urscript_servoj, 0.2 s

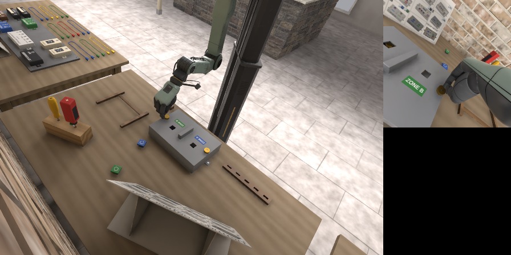R joints -58 -12 125 -6 -72 7, 310 359 80, 6 6 -100, 64 76 8, 0, tips 16 63 139, 24 66 148, 8 54 76, -13 51 67. Torso joints 731. Base. Camera 317 1164 835, -13 -69 -71, -99 2 17
servoj([-1.0093, -0.2049, 2.1855, -0.1011, -1.2574, 0.1272])
rq_move(255)
set_thumb([0.016, 0.063, 0.139])
set_index([0.024, 0.066, 0.148])
set_middle([0.008, 0.054, 0.076])
set_ring([-0.013, 0.051, 0.067])
set_torso([0.731])
set_base([0.000, 0.000, 0.0000])

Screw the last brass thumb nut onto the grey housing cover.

servoj([-1.0187, -0.2139, 2.1951, -0.1021, -1.2641, 0.1311])
set_thumb([0.022, 0.068, 0.137])
set_index([0.027, 0.041, 0.136])
set_middle([0.008, 0.053, 0.076])
set_ring([-0.013, 0.051, 0.068])
set_base([0.000, 0.000, -0.0002])
